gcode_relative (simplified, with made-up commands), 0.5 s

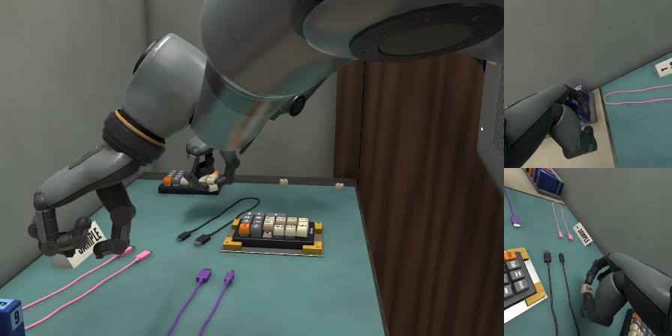R 575 -207 57, 1 1 -100, 81 58 1, 4, tips 17 31 107, 25 59 109, 6 44 66, -13 41 59. L 560 224 108, 1 1 -100, -90 -43 -1, 9, tips 17 -28 108, 26 -64 109, 6 -44 74, -13 -40 67. Camera 243 672 348, 26 -93 -26, -96 -27 0

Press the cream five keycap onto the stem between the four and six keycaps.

T1 G91 G1 X-79.7 Y44.9 Z0.6 A0.2 B-0.6 C28.4 S0.0
T2 G91 G1 X0.0 Y0.0 Z0.0 A0.0 B0.0 C0.0 S9.2
